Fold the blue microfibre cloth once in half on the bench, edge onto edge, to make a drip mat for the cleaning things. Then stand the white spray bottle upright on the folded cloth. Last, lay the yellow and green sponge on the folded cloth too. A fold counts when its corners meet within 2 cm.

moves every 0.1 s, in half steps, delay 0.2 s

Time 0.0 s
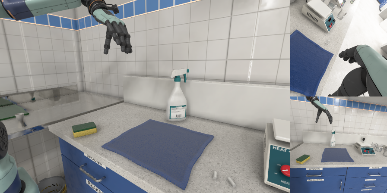C514 R474490390500600500580500440096t515488623i521606624m504606625r487607622l472604602e364465372

hold
Rm500498500
Ri498500500m500481499r500489501l500498501
Ri496500500m500456485r500458494l502476507
Ri495500500m502445462r502437467l506446496
Rm502459456r503449447l507439468
Ri498500500m502482469r502477457l505461455
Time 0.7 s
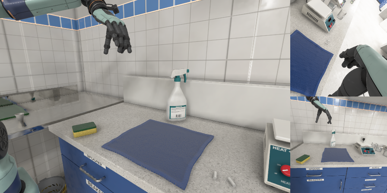C514 R474490390500600500580500440086t515488623i518605624m504572617r487577620l473589608e364465372

Rl501489465
Rm500499494r500500496l500500486
Rt500501500i500499500m500500495r500501495l500501493
R504508505500496500500t500512501i500489501
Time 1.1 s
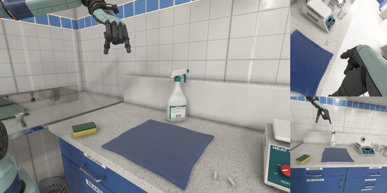C514 R474490390500600500580500440071t515488623i516605624m506543578r490539571l478538564e364465372

R509520511500488500500t500514501i500488501
R517538519500478500500t500515501i500485501
R525552528500468500500t500513500i500486500
R530564535500460500500t500513500i500487500
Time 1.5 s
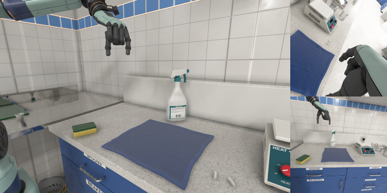C514 R475492391500600500582500443054t515500624i516594625m506543574r490540566l478539559e364465372

R534572540500456500500t500513500i500488500
R535574542500454500500t500512500i500489500
R535576542502454499500t500509500i500495500
R535576542502454499500t500502500i500496500
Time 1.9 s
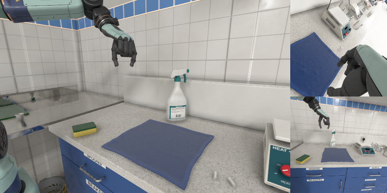C514 R480503396499600499593500463030t515515624i516577625m506543574r490540566l478539559e366463367

R535576542502454499500t500502500i499498500
R537576541502456499500t500502499i500495499
R537576541502456499500t501511498i501488498m500500498r500500497l501501498
R537576541501454497500t500504499i500496499m500501500r500500499l501500500
